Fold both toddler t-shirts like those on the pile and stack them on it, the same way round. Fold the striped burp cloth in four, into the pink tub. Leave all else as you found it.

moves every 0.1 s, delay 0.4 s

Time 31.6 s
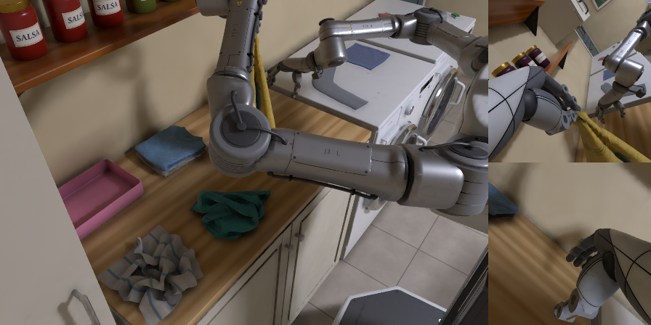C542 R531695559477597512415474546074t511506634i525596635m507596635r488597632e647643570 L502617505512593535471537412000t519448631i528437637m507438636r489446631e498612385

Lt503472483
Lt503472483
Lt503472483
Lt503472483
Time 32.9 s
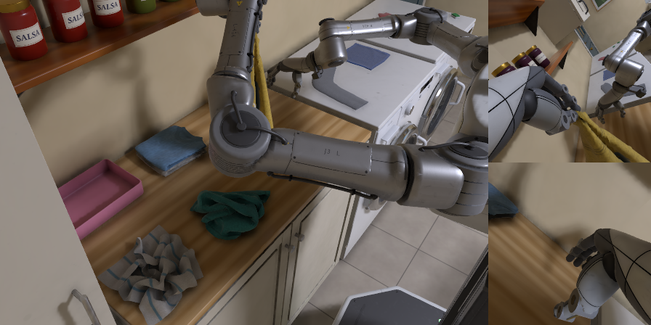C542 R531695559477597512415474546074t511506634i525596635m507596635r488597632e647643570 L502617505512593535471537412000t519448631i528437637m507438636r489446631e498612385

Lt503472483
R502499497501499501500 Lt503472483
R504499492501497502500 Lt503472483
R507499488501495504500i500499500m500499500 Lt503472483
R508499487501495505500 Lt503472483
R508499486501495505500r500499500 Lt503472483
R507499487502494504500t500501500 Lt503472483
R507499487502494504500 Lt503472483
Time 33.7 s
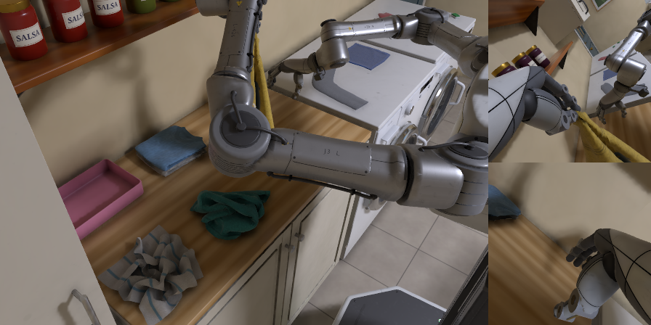C542 R531695558475596513415472544074t511506634i525596635m507596635r488597632e648643570 L502617505512593535471537412000t519448631i528437637m507438636r489446631e498612385

R507499486501494504500 Lt503472483
R508499486501494504500 Lt503472483
R508499486501494505500 Lt503472483
R508500487501494505500 Lt503472483
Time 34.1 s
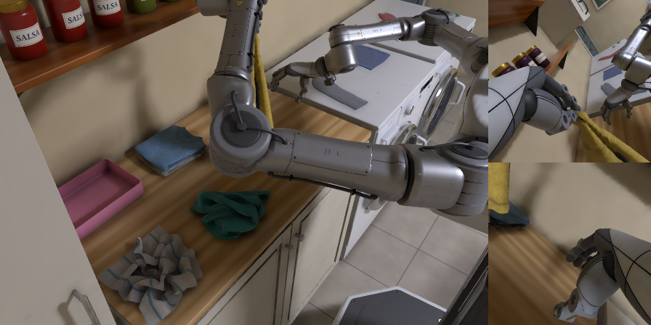C542 R534695552467594512413465536073t511506634i525595635m507596635r488596632e653644570 L502617505512593535471537412000t519448631i528437637m507438636r489446631e498612385

R508500487501494504500 Lt503472483
R507499487501495504500t500501500i500499500r500499500 Lt503472483
R507499487501495505500t500506500i500497500m500498500 Lt503472483
R508500486501494505500t500501500i500499500m500499500 Lt503472484
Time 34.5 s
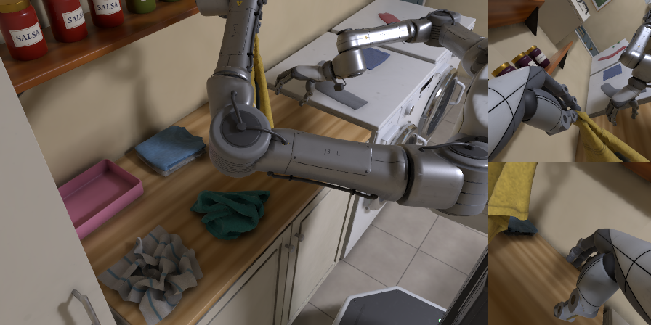C542 R537695547460591511413458527072t511507634i525595635m507596635r488596632e658644570 L502617505512593535470537412000t519448631i528437637m507438636r489446631e498612385

R508499486502494504500m500499500 Lt503472483
R507499486502494504500e509510497 Lt503472483
R507500487501494505500e510512496 Lt503472483
R507500487501494505500m500499500r500499500e511513496 Lt503472484
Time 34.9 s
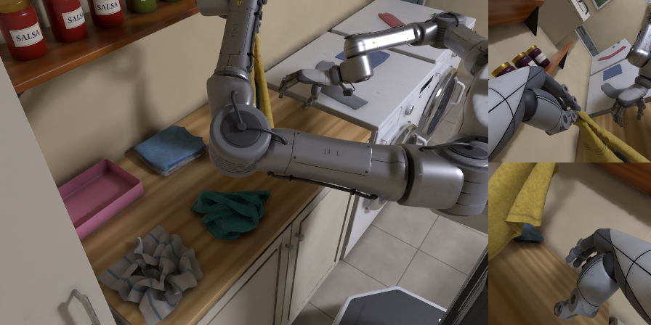C542 R540695542453588508414452519068t512510634i525594635m507595635r488595632e663646569 L502617505512593535471537412000t519448631i528437637m507438636r489446631e498612385

R507500487501494504500e509512496 Lt503472484
R506499488501495504500 Lt503472483
R504499493 Lt503472483
Lt503472483
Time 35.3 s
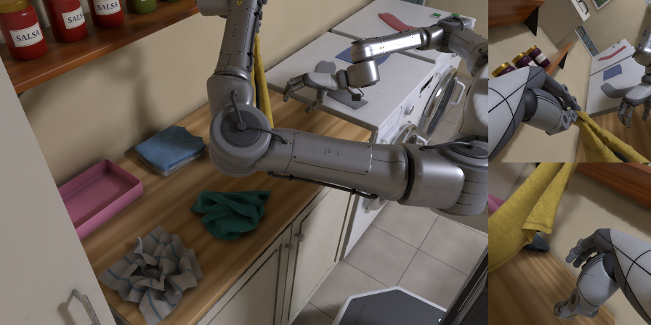C542 R543695536447584506416446511070t512508634i525594635m507594635r488595632e668649568 L502617505512593535470537412000t519448631i528437637m507438636r489446631e498612385

Lt503472484
Lt503472483
Lt503472483
Rt500501500i500499500m500499500r500499500 Lt503472483
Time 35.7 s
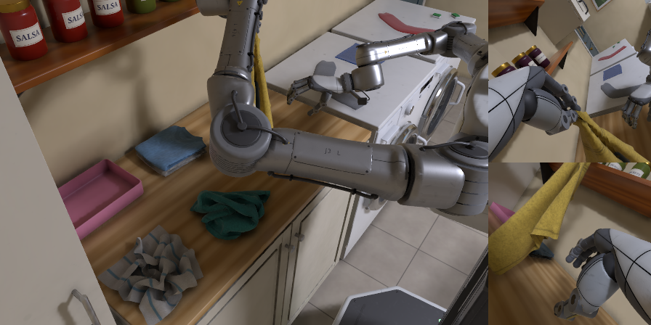C542 R545694533443582504418443505069t512508634i525594635m507594635r488594632e672653567 L503617505512593535471537412000t519448631i528437637m507438636r489446631e498612385

R498496501497499498500t500503500i500498500e495495502 Lt503472483
R494493504493497496500t500501500i500499500e491485505 Lt503472483
R492492506491497495500t500501500r500498500e487476507 Lt503472483
R492492506490497494500t500507500i500496500m500497500r500497500e484471507 Lt503472483
R492491505490496494500t500502500i500498500r500498500e483466507 Lt503472483
R492491505490496495500t500505500i500497500r500497500e481463506 Lt503472483
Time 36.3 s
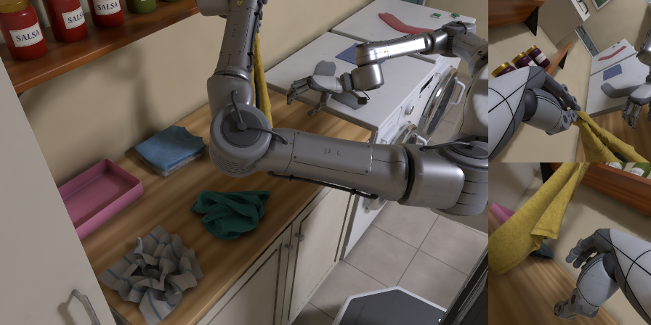C542 R544694533444583502418444506068t512509634i525593635m507593635r488594632e672652567 L503617505512593535470537412000t519448631i528437637m507438636r489446631e498612385

R494493503491497496500t500499500i500499500r500499500e481466504 Lt503472483
R495494503493498497500t500502500i500498500m500499500r500498500e482469503 Lt503472483
R495497497494498497500t500499500i500499500e476463501 Lt503472483e500503503
R496497498495498497500r500499500 Lt503472483
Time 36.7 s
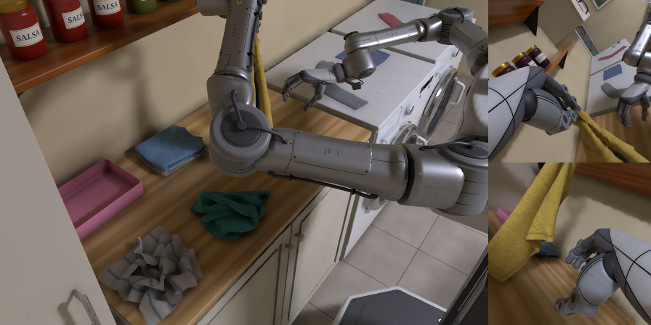C542 R541691535451586487413452509061t512513634i525590635m507591635r488591632e666640570 L502617505512593535471537412000t519448631i528437637m507438636r489446631e498612385

R495496501495499497500t500501500i500499500r500499500 Lt503472483
R496496505495500497500t500506500i500497500m500498500 Lt503472483
R497496503495499496500t500501500i500499500 Lt503472483
R497496503494498495500t500503500i500497500r500498500 Lt503472483
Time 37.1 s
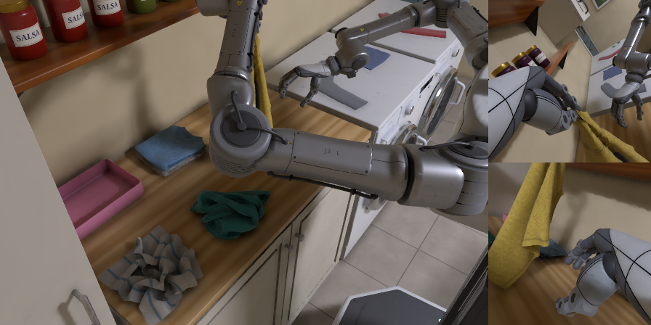C542 R538690536457587476410458511059t513514634i525589635m507590635r488589632e659625571 L503617505512593535471537412000t519448631i528437637m507438636r489446631e498612385

R495495503493497494500t500499500i500499500m500498500 Lt503472483
R493495504492496494500i500498500m500497500r500498500 Lt503472483
R492495504491497494500t500504500i500498500m500498500e465482484 Lt503472483
R492496504490497494500t500501500i500499500r500499500e472491488 Lt503472483
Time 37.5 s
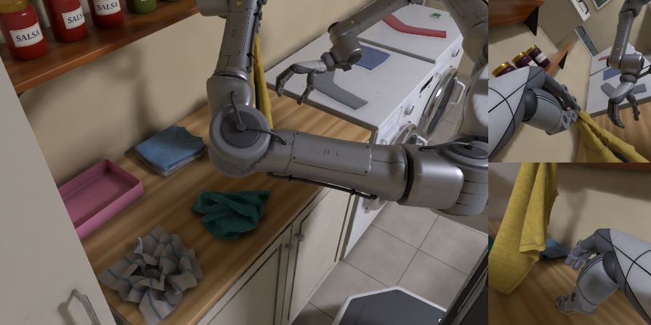C542 R536688538460586468408462513054t513517634i525587635m507588635r488588632e645602567 L502617505512593535471537412000t519448631i528437637m507438636r489446631e498612385

R493496503490497494500t500502500i500498500m500499500r500498500e474496490 Lt503472483
R492496503491497494500i500499500m500498500r500498500e476500492 Lt503472483
R491496502492499495500 Lt503472483
R491497500492500496500i500499500r500499500 Lt503472483
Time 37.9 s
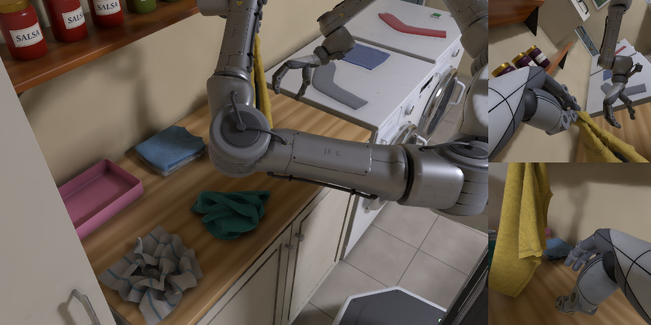C542 R533686540469584455405471512052t513517634i525585635m507585635r489586632e630589560 L502617505512593535470537412000t519448631i528437637m507438636r489446631e498612385

R490497498492500496500m500499500 Lt503472483
R489497497492500497500r500499500e485509497 Lt503472483
R488496495492501497500e489512500 Lt503472483
R488497495492501497500t500501500i500499500m500499500r500499500e488513500 Lt503472483
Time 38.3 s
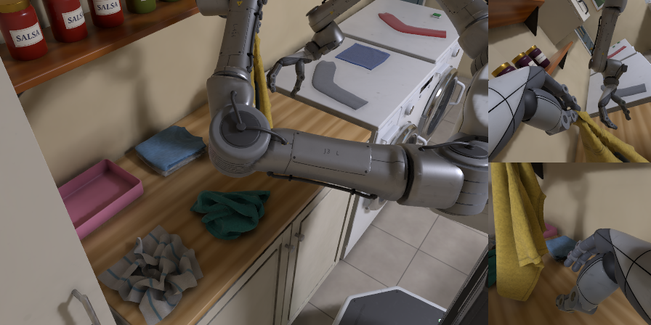C542 R530684541478579443403481512048t513519634i525583636m507584635r489584632e622587556 L502617505512593535470537412000t519448631i528437637m507438636r489446631e498612385

R486497493492500497500e483511496 Lt503472483
R486497492492500497500m500499500r500499500 Lt503472483
R485497492492500497500 Lt503472483
R485497491492500497500t500501500i500499500m500499500r500499500 Lt503472483
